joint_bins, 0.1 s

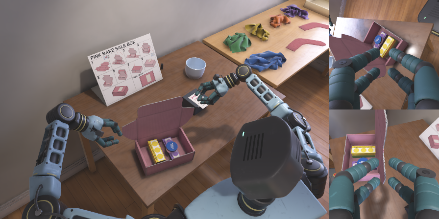R joints 65 43 -51 63 114 -78 13, 611 -197 279, 15 80 -59, 99 -11 11, 14, tips 18 -15 131, 19 15 131, -19 14 131, -19 -15 131. L joints 80 62 -71 83 129 -86 -39, 500 231 314, -8 -72 -69, -51 62 -59, 13, tips 18 15 131, 19 -14 131, -19 -14 131, -19 14 131. Torso joints 735. Base. Camera -85 322 1093, 61 -30 -73, -37 -93 7

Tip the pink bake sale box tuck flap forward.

128 125 127 132 126 132 133 33 128 128 128 128 128 128 128 128 128 128 128 128 127 121 126 118 130 135 151 31 128 128 128 128 128 128 128 128 128 128 128 128 128 128 128 128
